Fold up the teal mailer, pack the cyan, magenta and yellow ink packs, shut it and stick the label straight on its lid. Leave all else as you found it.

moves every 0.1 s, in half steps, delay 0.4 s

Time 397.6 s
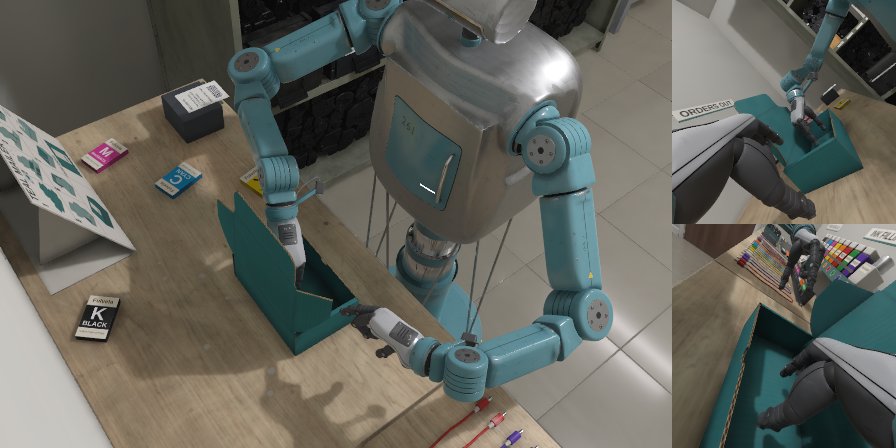C551 R494776442500600500519500402041t515507626i515582629m506545563e468726535 L528761402456584531569554452062t515506624i515401625m506457574e623748405

Rt500499500
hold
R500500500 L499500502500500500500
R497490505 L501498510498498496500
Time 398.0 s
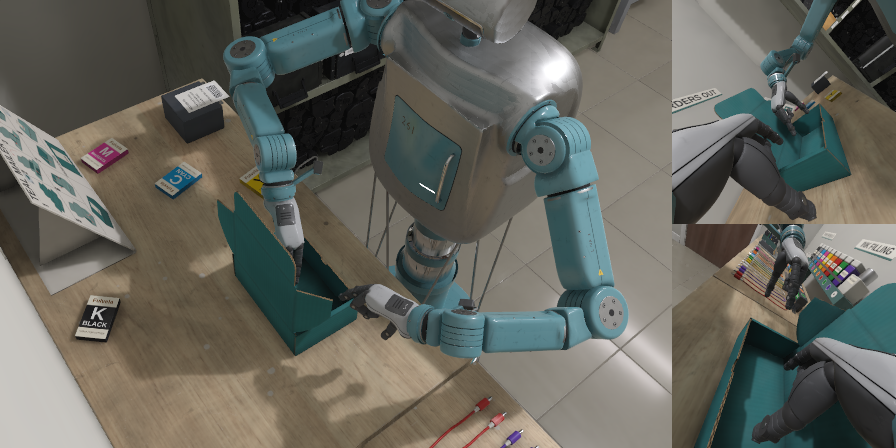C551 R493767444501600498519498402060t515495624i515597626m506544573e466721537 L528760408465591523576542451063t515506624i515400625m506457574e628744403

R495476511497498501500 L499496523494498491500
R485468533489496498500 L480496544488496482500
R470468559482496495500 L453498563483494472500
R458476580476494493500 L432502573481494468500
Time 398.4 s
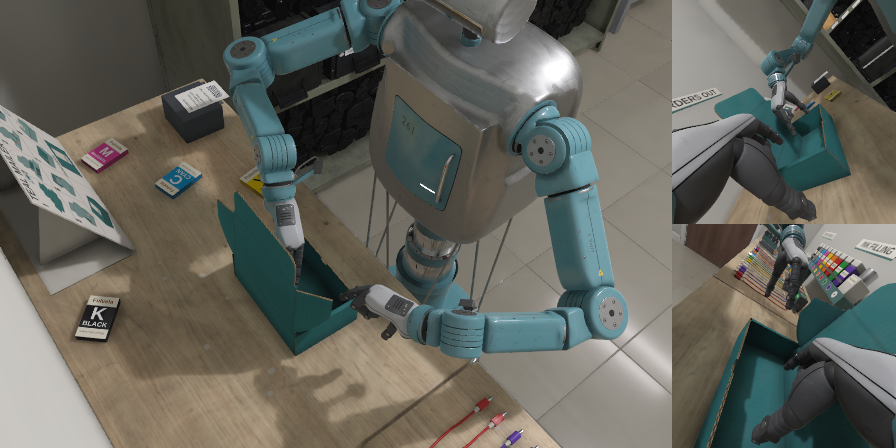C551 R493767444501600498519498402061t515494624i515597626m506544575e466721537 L528760408465591523576542451063t515506624i515400625m506457574e627744403

R452486590471492493500 L421508575482496469500
R450494589469492492500 L424518567484496473500
R447500583468494491500 L432528558486496478500
R443508570466494489500 L445542543490496486500
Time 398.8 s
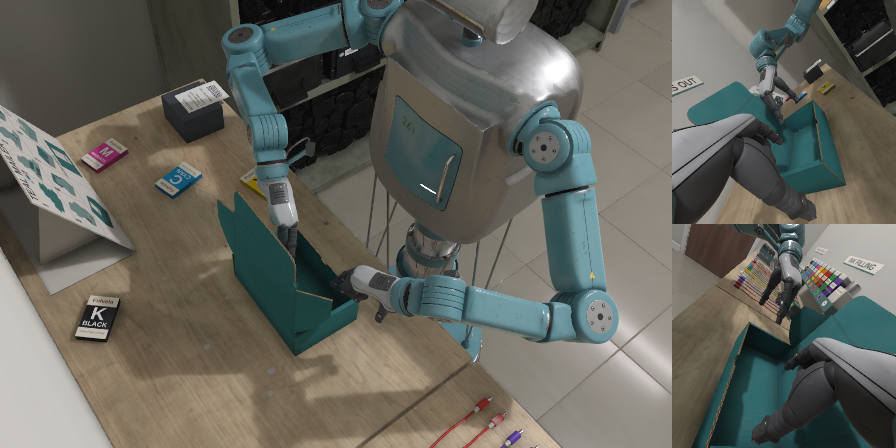C551 R489760452503599489522489403061t515494624i515597626m506544575e464719547 L523760418479597513583525450063t515506624i515400625m506457574e621742400

R437516559465496491500 L457554529494498491500
R435520548465500491500 L466564516
R436522539465500491500 L472570510
R440520532469500492500 L481568507
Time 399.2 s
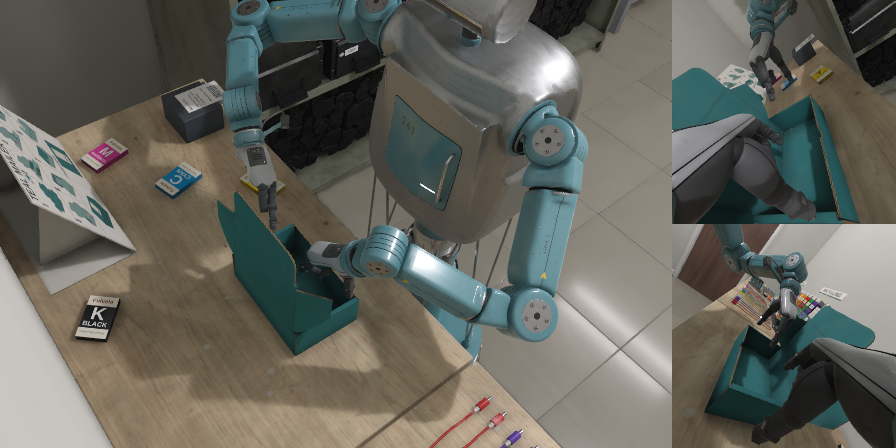C551 R478759470510594467525466410061t515494624i515597626m506544575e466721575 L508764431497600502587503451063t515506624i515400625m506457574e596743401

R446518524471500493500 L488564504500500500500
R453514517476500493500 L492558502
R456512512482502495500 L494552501
R469506506489502498500 L497534501
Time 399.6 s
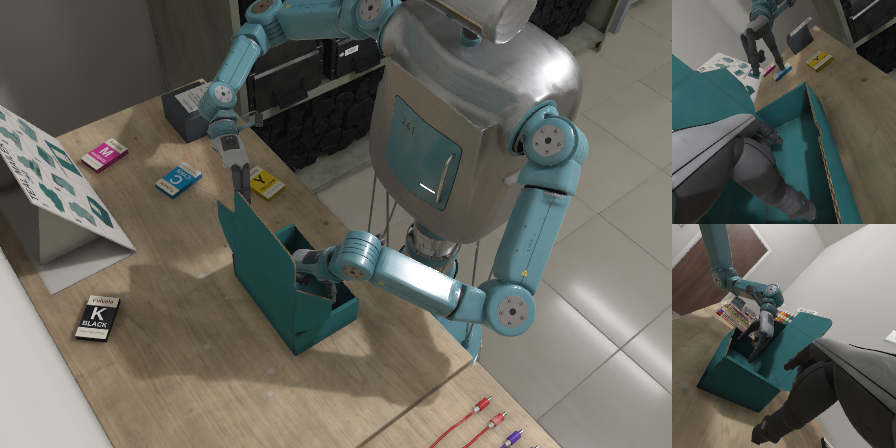C551 R465762479516582445522443421061t515494624i515597626m506544575e473728589 L501778434500600500588500452063t515506624i515400625m506457574e589747406

R489504502496500499500 L503518499
hold
R499500497500500500500 Lt501498501
R499500497
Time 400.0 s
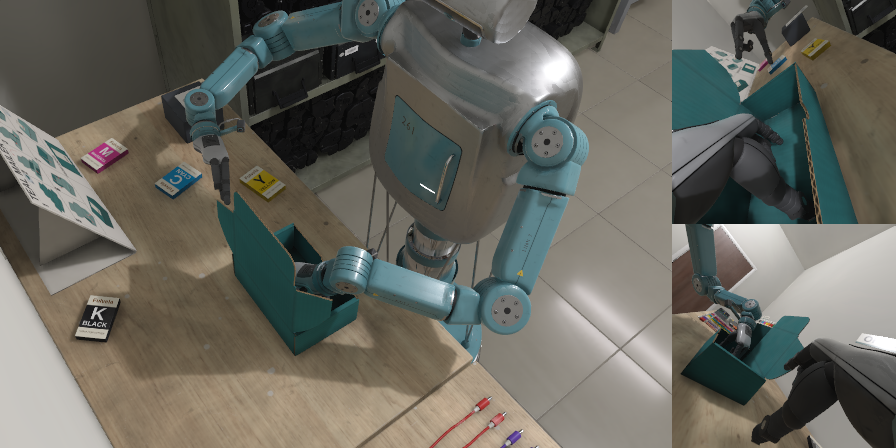C551 R455764482519572433519430431061t515494624i515597626m506544575e478737588 L499788435499600500588501452063t515507624i516401625m506457574e589751410

Lt500497501i499499500
hold
R498502496 Lt501499500
R496502495 Lt500496501i500504501
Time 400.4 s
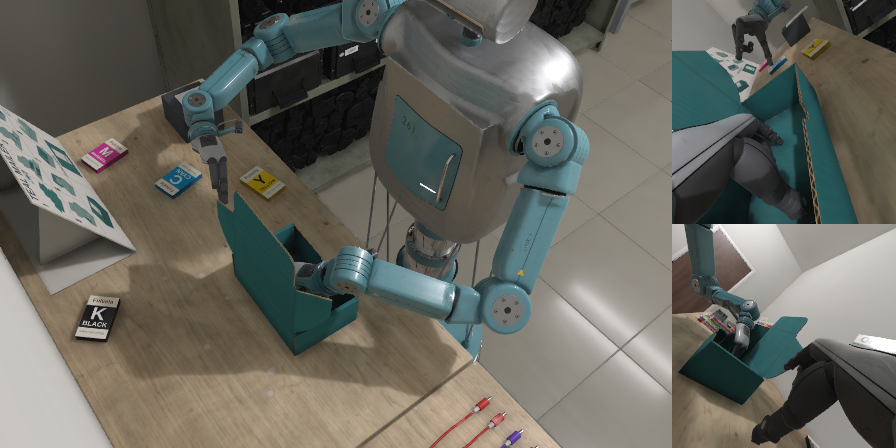C551 R454765482519571432519429432061t515494624i515597626m506544575e478738587 L499788435499600500588501452063t515507624i515401625m506457574e589751410

Lt501490502i501510502m501500497
Lt501482503i501517503
L504518498t501480503i501519502m500500497
Lm500500497
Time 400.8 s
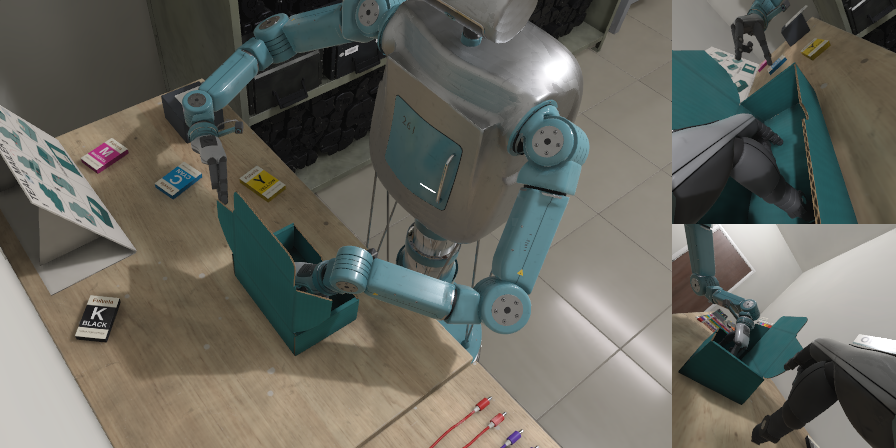C551 R454765481519571432519429432061t515494624i515597626m506544575e478738587 L499788435499600500587500452063t515507624i515401626m506457574e589751410

R491500492 Lt501482502i501516501m500500497
R471500468500504500500 Lt501487501i501511501m500500497
R456502447500506500500 Lt501491501i501507501m500500497
R467502442 Lt500496500i500503500m500500497
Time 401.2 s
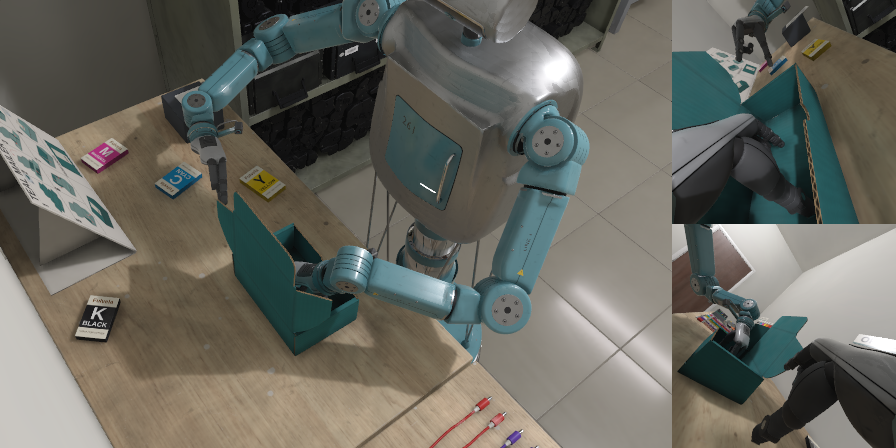C551 R454765481519571432519429432061t515494624i515597626m506544575e478738586 L499788435499600500587501452055t515502626i515407627m506456571e589751410

R488500449 Lt500499500i500499500m500500497
R511500462500498500500 Lt500501500i500498500m500500497
R530502477500494500500 Lt500503499i500496499m500499498
R545502501500490500500 Lt500504499i500494499m500499500
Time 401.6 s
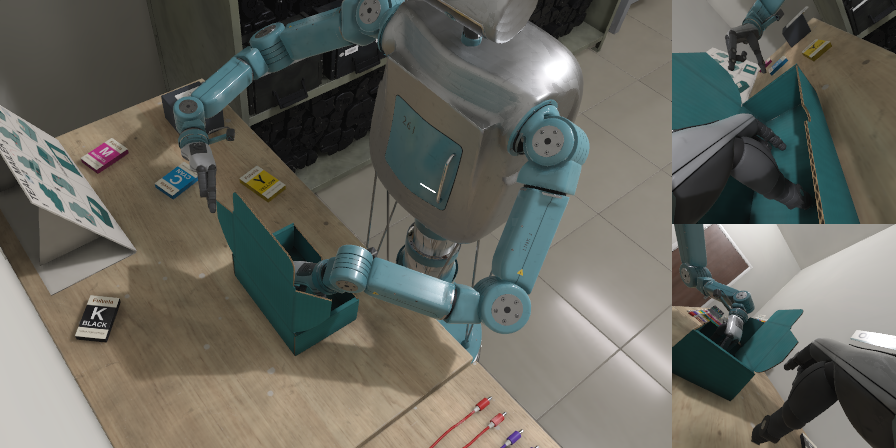C551 R448765474517571431517429432061t515494624i515597626m506544575e476740580 L499787435499600500588501452047t515496626i515412628m506456567e589751410

R553502518500486500500 Lm500500502
R557500516500480500500i500503499 Lt500505499i500493499m500500503
R560500499500478500500i500504498 Li500496499m500500503
R554500476i501505498e497500491 Lt501504499i500496499m500500503
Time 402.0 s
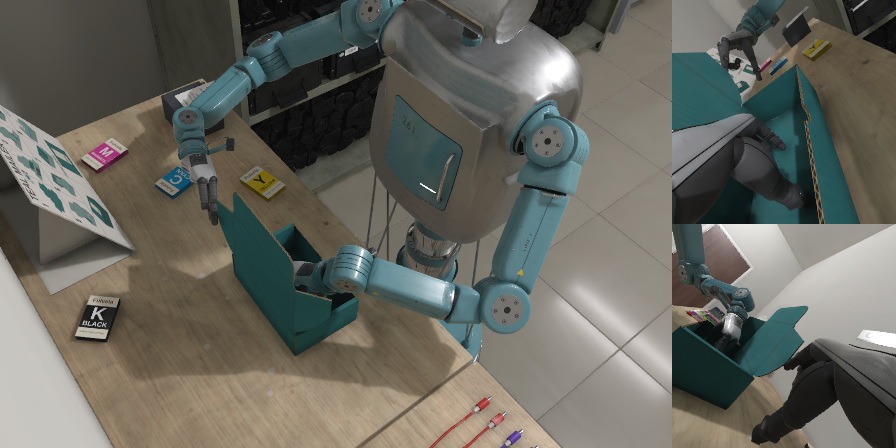C551 R452765468519571432519429432061t515494624i515597626m506544575e475741573 L499787435499600500587501452048t515497626i515412627m506456563e589751410

R545502458501494498500i502507497 Lm500501503
R532500449i502508496 Li500496499m500501503
R517502461 Lm500500503
R495500504i501507496 Lt501503500
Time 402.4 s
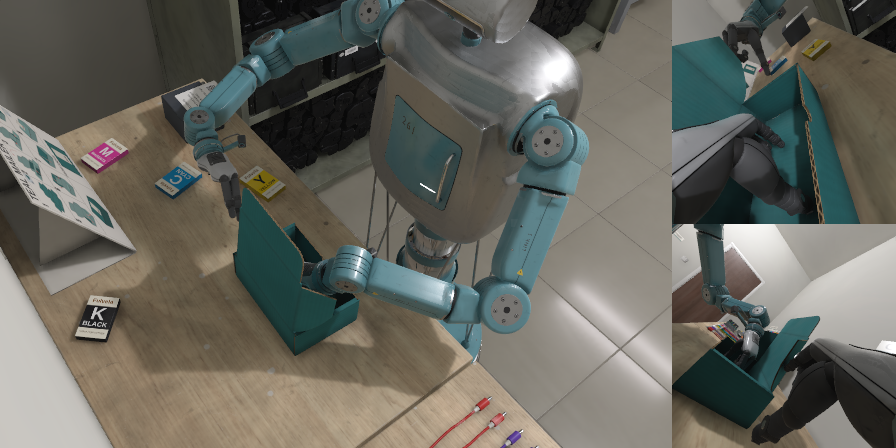C551 R464765470527571435528429435060t515494624i514594627m506544575e476742576 L499788435499600500587501452055t515501625i515406627m506456567e589751410

R479502549i501507497
R465500578499504502500i500505499 Lm500500501
R466500583502508501500i500502500e511476570 L507514497m500500501
R479496575506510502500i500497502e510466572 L507490497
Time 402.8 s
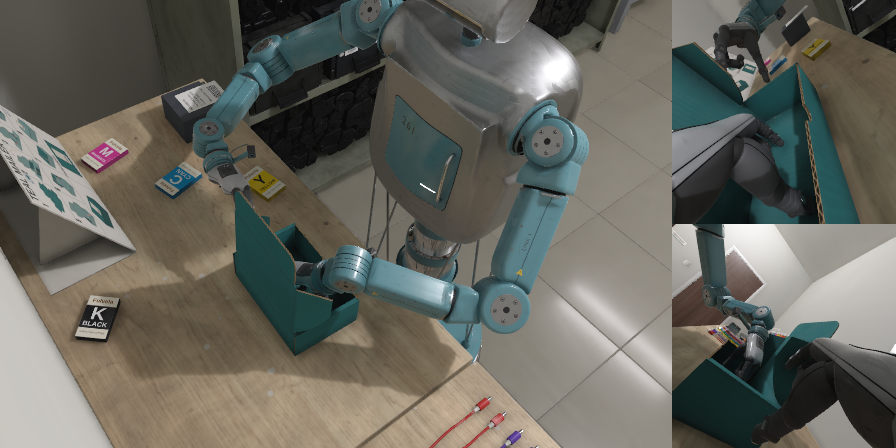C551 R470765462529571435528429435062t515494624i515599624m506544575e476743572 L499788435499600500587500452057t515502625i515404626m506457571e588751410

R499490562509508504500i499495503e508460568 L504458498i500499500m500500501
R519486551514506504500i499495503 L500418500t500502499i500499500m500500502
R530484544517506504500 L499396502m500500502
R533486537516504506500 L499402502t500501500
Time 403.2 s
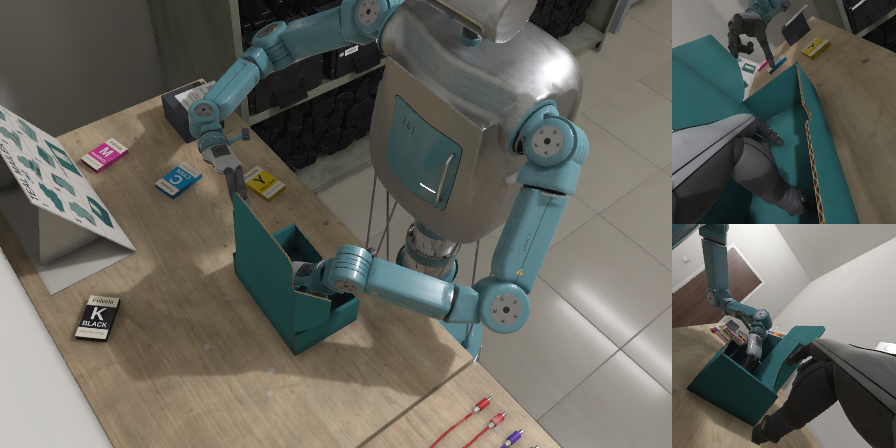C551 R464765478526571435526430434065t515494624i516605622m506544575e477740582 L499788435500600499587500452059t515503625i515402625m506456572e588751410

R522492522509502504500 L500442500
hold
hold
hold
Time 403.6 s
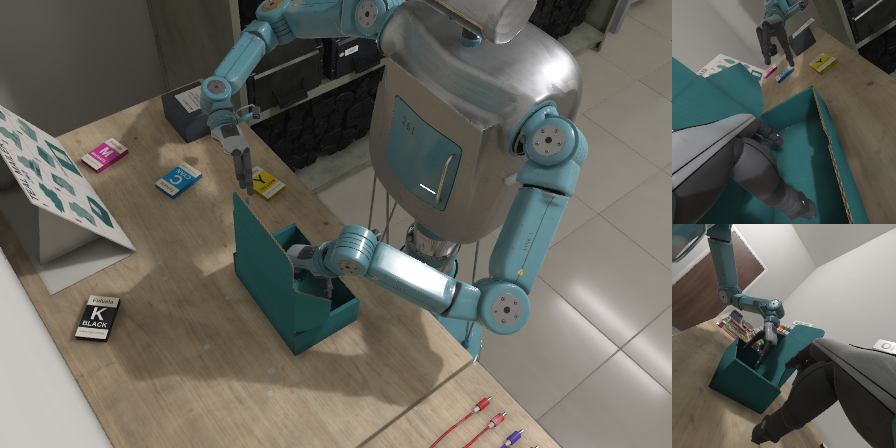C551 R467762489520578441525438426063t515494624i515600626m506544575e479731596 L499771435500600500588500452062t515505624i515401625m506456574e586746407

R509496508503500502500 L500480500
R516494516506500502500 L500464500
R511496512 L500470500
L500490500
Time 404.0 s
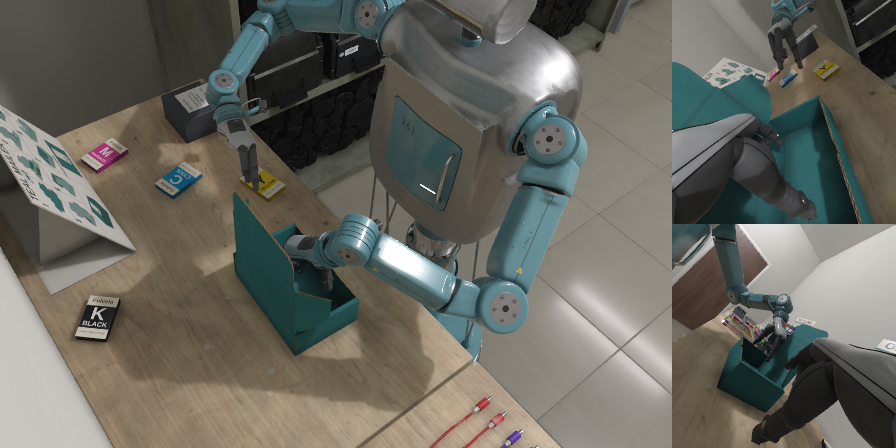C551 R469761490519580443525440424062t515494624i515599626m506544575e479727599 L499766435500600500588500452062t515506625i515401625m506456574e584744405

R500500500
hold
hold
hold
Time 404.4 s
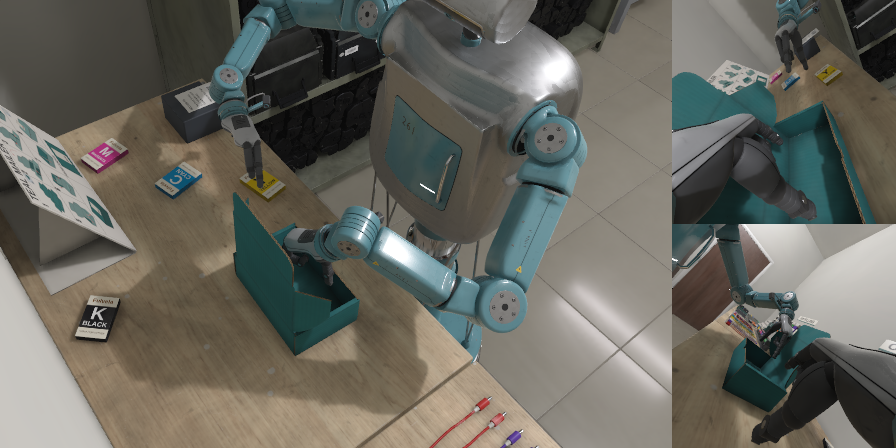C551 R471760493518582445525442422062t515494624i515599626m506544575e480724602 L500761435500600500588500452062t515506625i515401625m506456574e583741405

hold
R499500502 L500498500
hold
R501500503
hold
R500500500
hold
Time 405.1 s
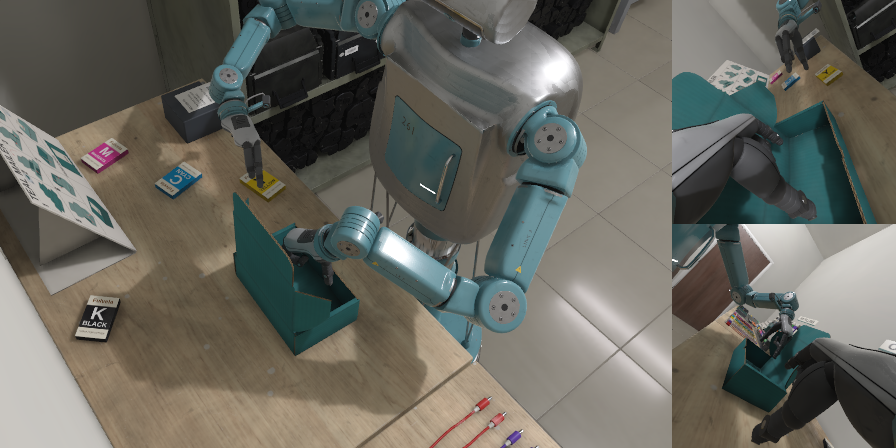C551 R471760493518582445525442422062t515494624i515599626m506544575e480724602 L499761435500600500588500452062t515506625i515401625m506456574e582741405

hold
Rt500498500i502502500m499500511
Rt500496499i504504499m498510531
Rt500495499i505506499m498539546
Rt500496499i504506499m499559536
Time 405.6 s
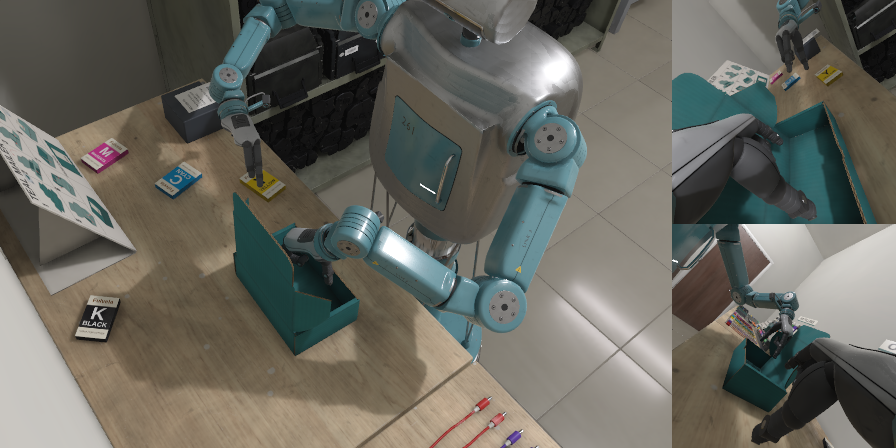C551 R471760493518582445525442422062t515494624i515599626m506544575e480723602 L499761435500600500588500452062t515506625i515401625m506456574e582741405

Rt500497499m500543517
Rm501523502
Rm500511500
hold
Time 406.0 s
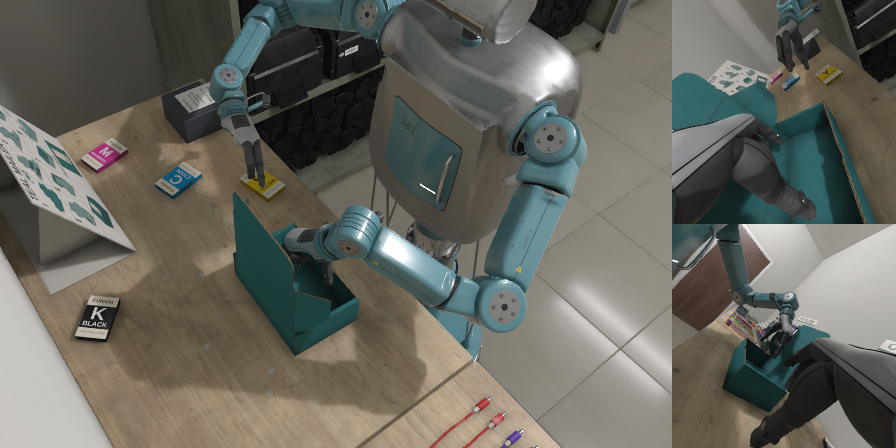C551 R471760493518582445525442422081t515490624i519603625m504567618e480724602 L499761435500600500588500452062t515506625i515401625m506456574e582741405

hold
Rm500501499
hold
hold
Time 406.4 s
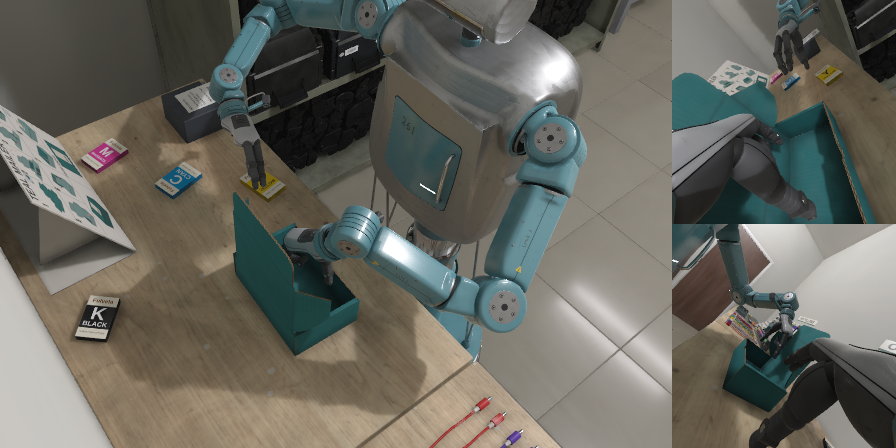C551 R471760493518582445525442422096t515488623i521604625m504604626e480724602 L499761435500600500588500452062t515506625i515401625m506456574e582741405

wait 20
R493498503503500502500t500502501i500499500m500499500 L507498497500498500500
R466488516509490511500t500510502i500494501m500493501 L537490484500486500500
R434480530517476518500i500490500m500488500 L571480466500472500500
R418482537520470521500m500489500 L587480452500464500500
R417490538522470522500t500504500i501502499m500496500 L589486446500462500500
R416496540523472523500i500501499m500498500 L585488441501462498500
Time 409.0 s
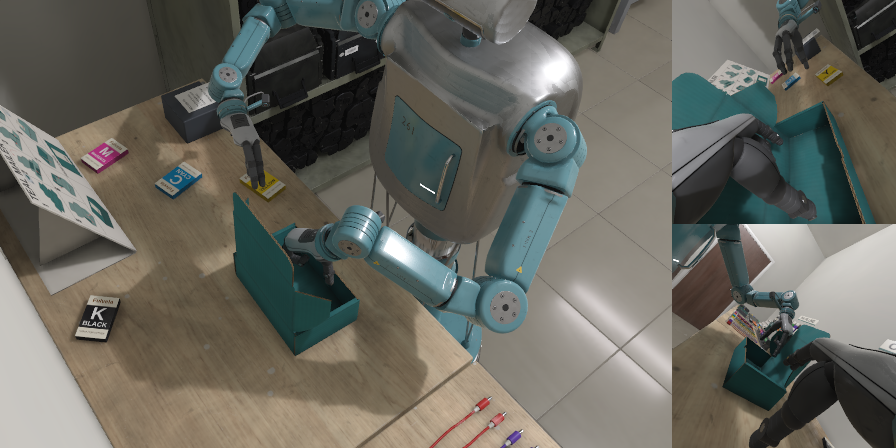C551 R470760494517583447527444422096t515489623i521602626m504606625e480723602 L501760434500600500588500453062t515506625i515401625m506456574e583741404

R416498540523472523500t500501500i500498500 L580488438501462498500
R416498540523470523500t500509501i500491500m500495500e462484434 L576486433500462500500
R417504538523470523500t500499500i500501500m500499500 L574486429500462500500
R427528533520474521500t500507500i500496500m500497500 L573486426501462498500
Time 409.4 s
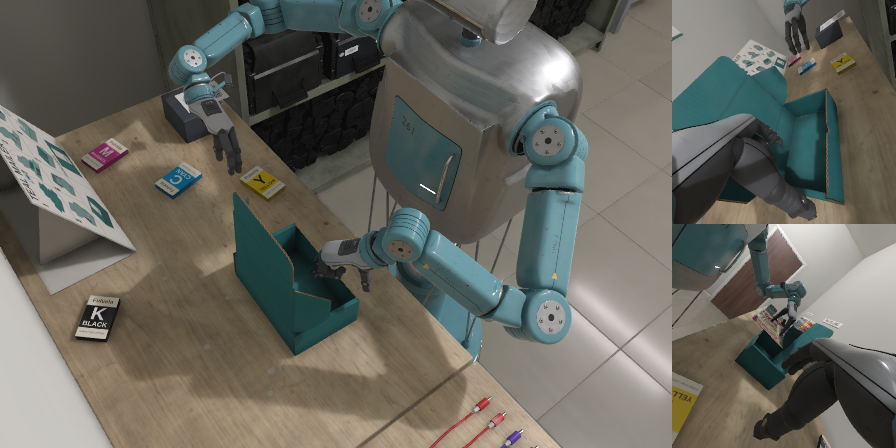C551 R453757502513592462550461423081t515499625i521596626m504595625e475723595 L518757424499600500597500477062t515506625i515401625m506456574e600741399

R438558528518478517500t500497499i500503500m500502500 L572488425499462497500
R445578525516480516500 L572488425498460499500
R451578523514482514500 L568488427500460500500
R470552516509488511500 L556490441500466500500
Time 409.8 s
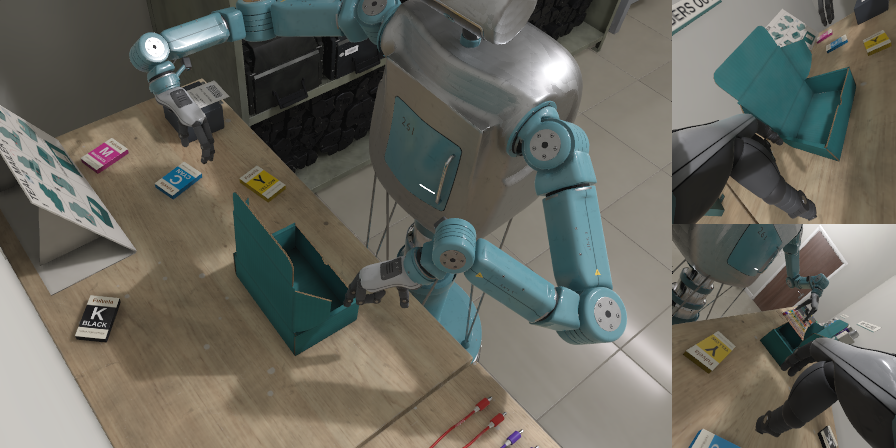C551 R435758511504598479570482431074t515502625i521592626m504592625e467720581 L535754410499600500600501505062t515506625i515401625m506456574e621735396

L546492456500472500500
L539492466498476499500e541434511
L538490468498476499500e529496517
L553490461500470500500e527564532
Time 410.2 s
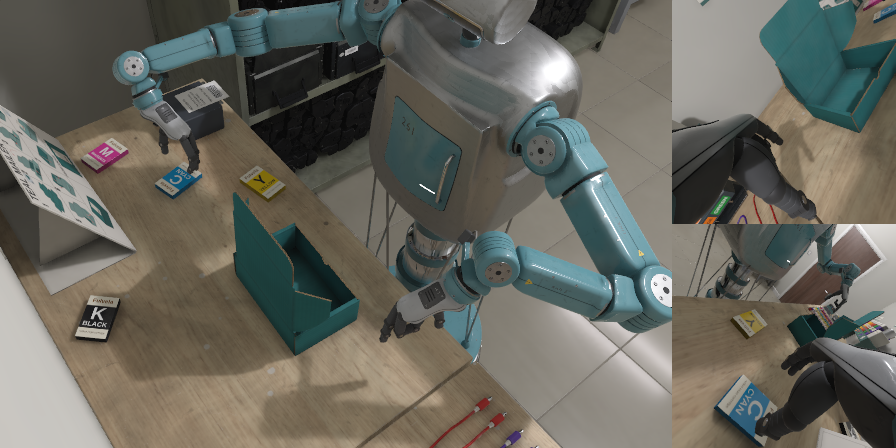C551 R424772516497599489580495440077t515501624i521593626m504593625e464721568 L549751395499600500594500533062t515506625i515401625m506456574e641722396

L564492458501466498500e525582538
L546494475501476498500e512548525
L517498492e504514508
hold
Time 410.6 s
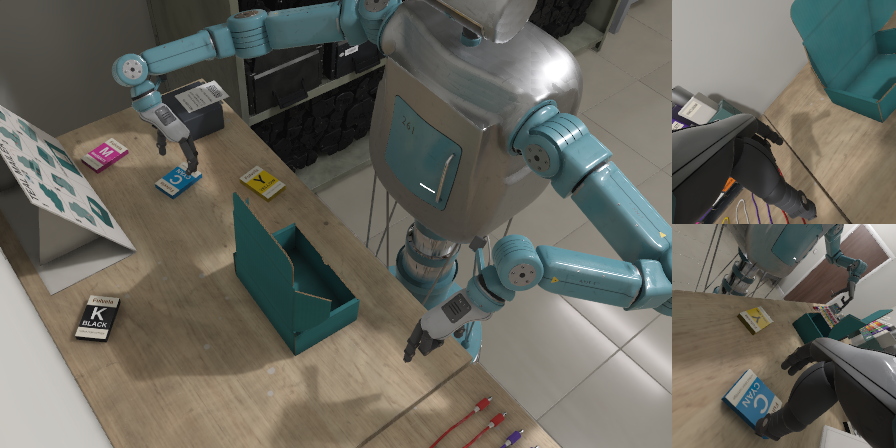C551 R424773517496599490581497441077t515501624i521593626m504593625e464721567 L557749387499600500587501550062t515506625i515401625m506456574e650712399

L498500499498500499500
hold
R500500500
R498516499
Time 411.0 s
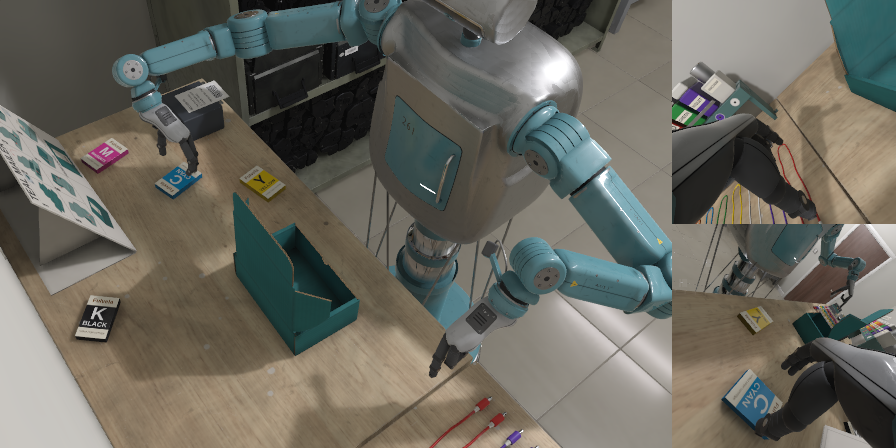C551 R424774517496599490581497441077t515501624i521593626m504593625e464721567 L565748383500600501579500561062t515506625i515401625m506456574e654723404

R496536499500502500500
R496548499
R497546498
R498542499
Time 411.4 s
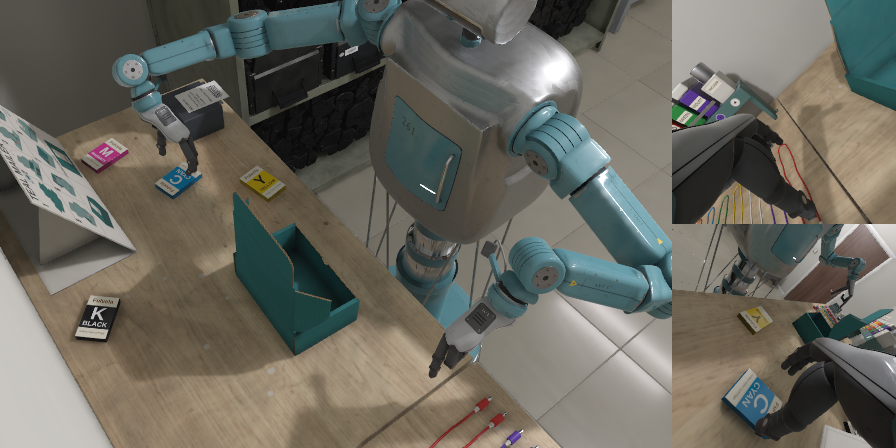C551 R423774517496599490581497441077t515501624i521593626m504593625e464722567 L565748383500600500579500561062t515506625i515401625m506456574e653723404

R500540500
R500528500
hold
hold
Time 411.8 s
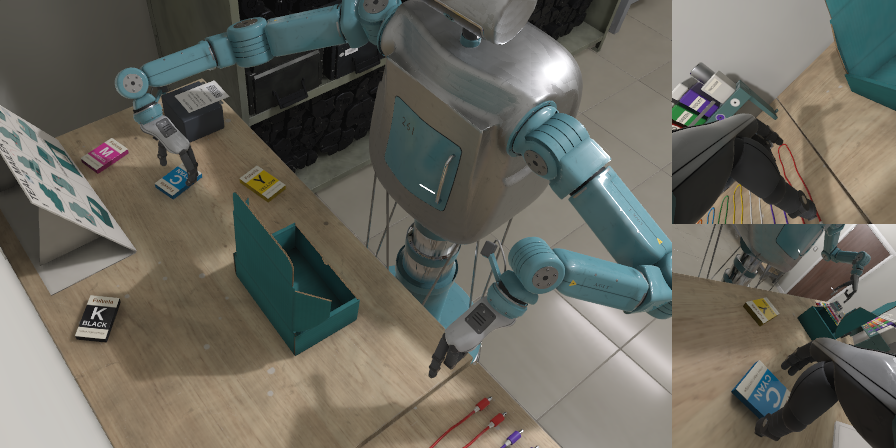C551 R423783516496599490580497440077t515501624i521593626m504593625e465724563 L565748383500600500579500561062t515506625i515401625m506456574e653723404

hold
hold
Rt500501500i500501500m500499500
Rt500507500i500495500m500493500
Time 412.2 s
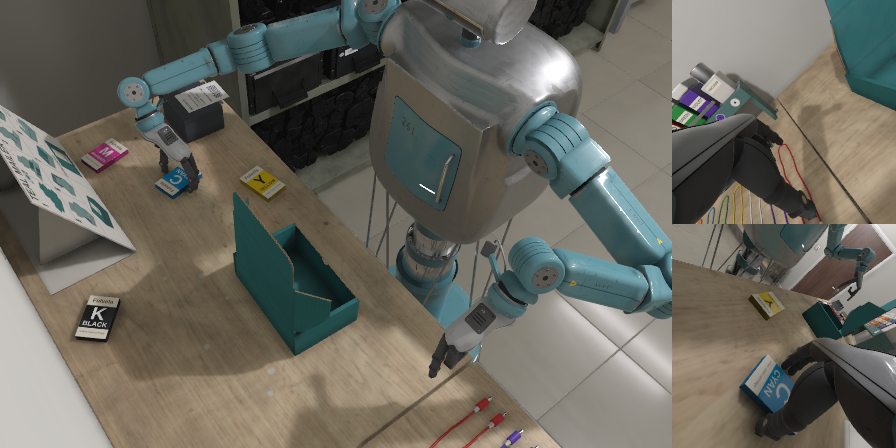C551 R423788516496599490580497440077t515501624i521593626m504593625e465726560 L565748383500600500579500561062t515506625i515401625m506456574e653723404

Rt500512500i500490500m500488500
Rt500512500i500490500m500488500
Rt500511500i500491500m500488500
Rt500498500i500490500m500501500
Rt500502500i500501500m500500499
Rt500508499i500501499m500499499
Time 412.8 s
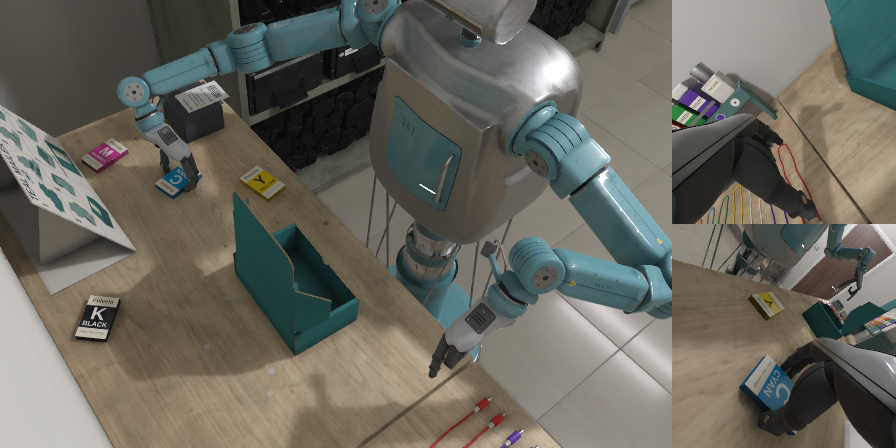C551 R423788516496599490580497440061t515509624i521586626m504584625e465726560 L565748383500600500579500561062t515506625i515401625m506456574e653723404

Rt501514499i500499499m500497499
Rt500510499i500496499
Rt500510499i500493499m500493499
Ri500492500
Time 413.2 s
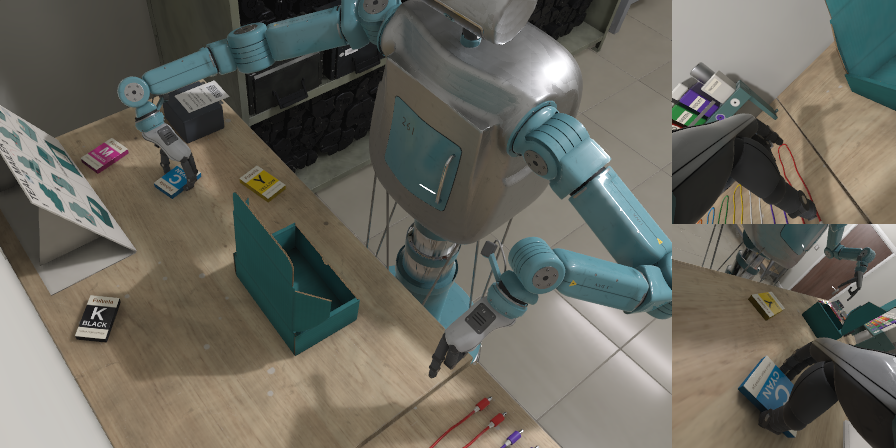C551 R423788516496599490580497440058t515509625i521582626m504582625e465726560 L565748383500600500579500561062t515506625i515401625m506456574e653723404

Rt500510499i500493500
Rt500511499i500494500
R500486500
R500444500
R501406498500502500500e492464538
R508394496500504500500
